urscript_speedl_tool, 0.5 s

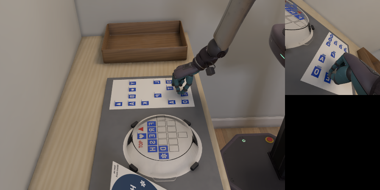R 125 720 896, -7 100 1, -99 -7 11, 0, tips 15 39 124, 17 51 125, 6 44 73, -10 40 65, -21 39 59. Base. Camera 750, -3 63 77, 100 4 0

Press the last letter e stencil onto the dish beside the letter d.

speedl(in_tool([0.071, 0.024, -0.096, 0.00, 0.00, 0.00]), a=5)
rq_move(255)
set_thumb([0.000, 0.002, -0.001])
set_index([0.000, 0.000, 0.000])
set_middle([0.000, 0.000, -0.009])
set_ring([0.000, 0.000, -0.009])
set_little([0.001, 0.002, -0.007])
set_base([0.000, 0.000, 0.000])
